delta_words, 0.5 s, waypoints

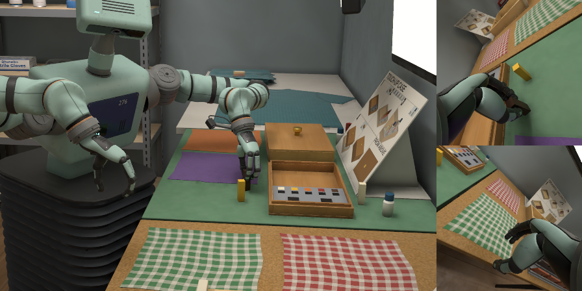R -201 410 1001, 0 100 0, 94 0 -33, 44, tips 13 11 104, 20 67 105, 5 68 105. L 86 508 1350, 0 100 0, -47 0 88, 14, tips 13 -22 105, 20 -48 106, 5 -50 105. Base. Camera 553, 0 30 95, 100 -1 0

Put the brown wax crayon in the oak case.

R right 0 open 1t500500500i500500500m500500500 L right 2 up 39 cw 1 tipright 1 close 14t501488497i499504498m500505498 B500500500
